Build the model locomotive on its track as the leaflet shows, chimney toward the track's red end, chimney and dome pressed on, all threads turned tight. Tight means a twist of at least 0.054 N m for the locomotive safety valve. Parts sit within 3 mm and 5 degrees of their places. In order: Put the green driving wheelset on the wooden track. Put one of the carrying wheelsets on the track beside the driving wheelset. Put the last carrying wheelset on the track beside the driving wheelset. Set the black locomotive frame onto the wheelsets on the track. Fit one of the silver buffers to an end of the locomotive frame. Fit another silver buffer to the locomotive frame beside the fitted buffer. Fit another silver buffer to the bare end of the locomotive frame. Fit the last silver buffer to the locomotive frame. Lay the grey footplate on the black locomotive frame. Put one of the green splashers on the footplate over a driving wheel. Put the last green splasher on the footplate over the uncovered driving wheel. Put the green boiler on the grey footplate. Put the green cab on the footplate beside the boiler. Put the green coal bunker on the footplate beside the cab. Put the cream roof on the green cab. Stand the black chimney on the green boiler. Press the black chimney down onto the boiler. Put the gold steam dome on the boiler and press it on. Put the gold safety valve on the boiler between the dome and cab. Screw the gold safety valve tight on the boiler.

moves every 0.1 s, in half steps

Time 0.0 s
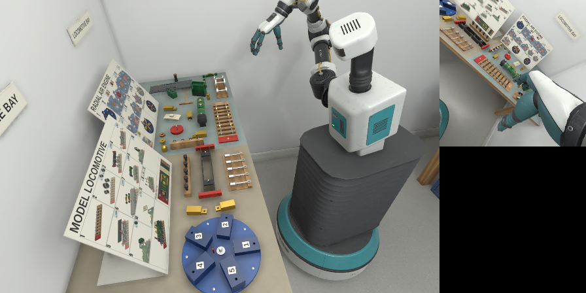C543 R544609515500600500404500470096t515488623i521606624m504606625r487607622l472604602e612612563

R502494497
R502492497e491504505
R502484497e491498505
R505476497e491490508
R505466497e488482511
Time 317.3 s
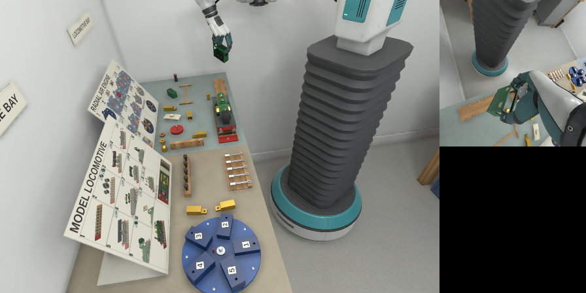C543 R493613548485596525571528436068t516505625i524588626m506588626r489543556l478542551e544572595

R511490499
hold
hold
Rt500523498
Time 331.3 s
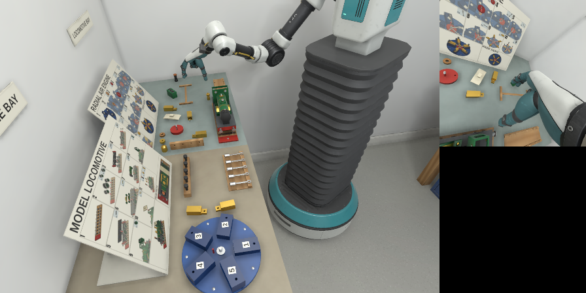C543 R460633517495600501406495533089t515495625i524599626m507599626r490540566l479539560e550623540

B517453500
B516455500
B513464500
B508479500
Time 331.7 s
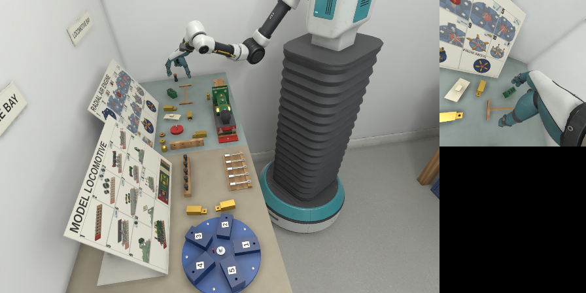C543 R440636529497600500406497533089t515495625i524599626m507599626r490540566l479539560e533623551

hold
hold
hold
hold
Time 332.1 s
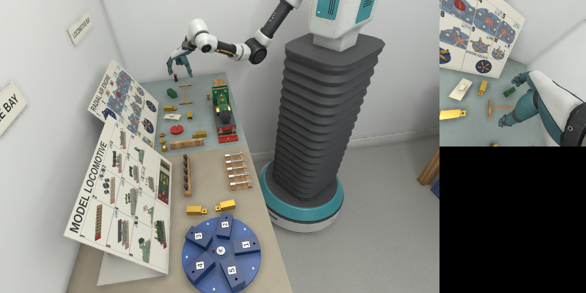C543 R444634526495600501406495533089t515495625i524599626m507599626r490540566l479539560e533624550

hold
hold
hold
hold
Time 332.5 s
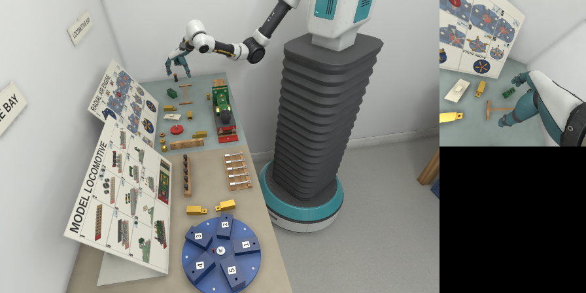C543 R441635528496600501406496533089t515495625i524599626m507599626r490540566l479539560e532623551

hold
hold
hold
R493510512496506502500t500503500i500496500m500496500
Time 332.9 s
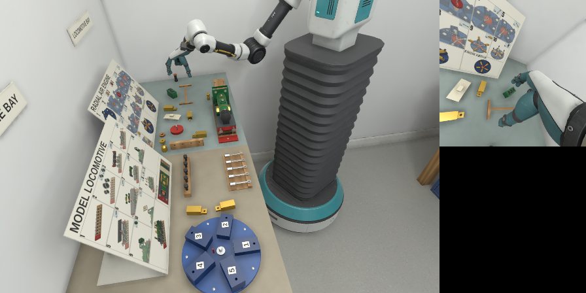C543 R442635528496600501406496533089t515495625i524599626m507599626r490540566l479539560e532623551

R483522525493514502500
R474538536491522505500t500503500i500496500m500496500
R466546542489528507500t500503500i500496500m500496500
R463552547487532507500m500496500
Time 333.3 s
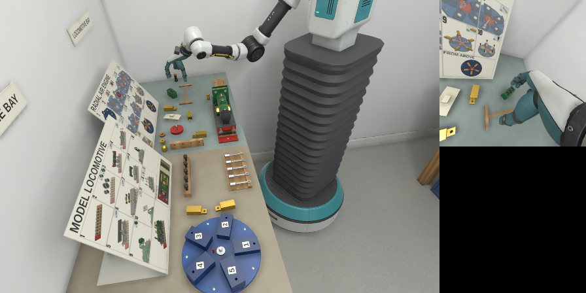C543 R435643535492600495413496549079t516499625i524593626m507594626r490540566l479539560e531623556

R461552548485534509500t499503500
R460554550485534509500
R460556550485534509500t500501500i500499500m500499500
R464548545487530507500t500508500i500495500m500495499r500500498l500500498
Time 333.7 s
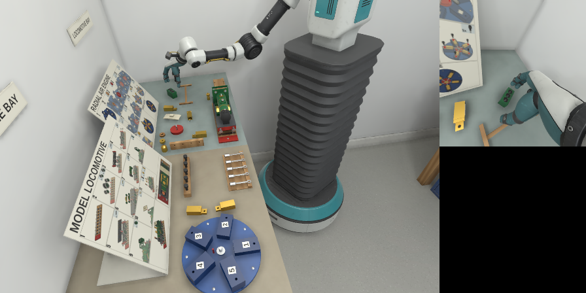C543 R426655545485598487427498568075t515502625i524591626m507592626r490540566l479539560e529621559

R472540539489526507500t500501500i500499500m500499500r500500501l500500499
R479528529492518507500t500509500i500496500m500495499r500500499l500500498
R488518518495512503500t500497499i500503499m500503500r500500501l500500501
R495506509i500502500
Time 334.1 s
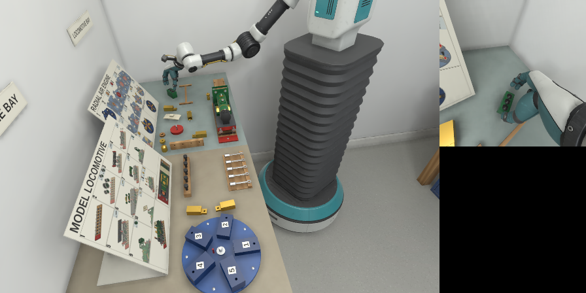C543 R422661550480597483435500576068t515506625i524589625m507589625r490540565l478539559e527619559

Ri500503500
Rm500501500
Rt500499500
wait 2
R502518497500502500500
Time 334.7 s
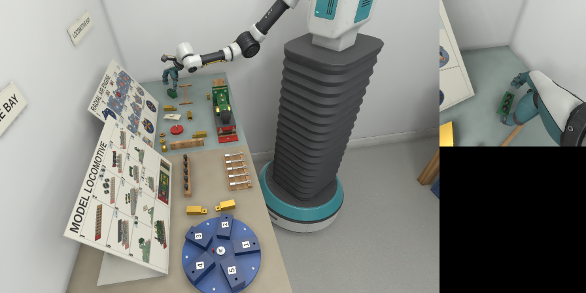C543 R421662551480597484436500576074t515502624i524591626m507591625r490540566l478539560e526619559

R502536497
R502542497
R501532498
R504518498499500502500
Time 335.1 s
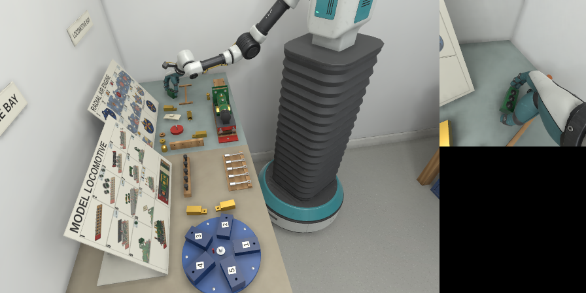C543 R421670550481597484436500577074t515502624i524591626m507591625r490540566l478539560e527619556

hold
hold
hold
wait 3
R502494501
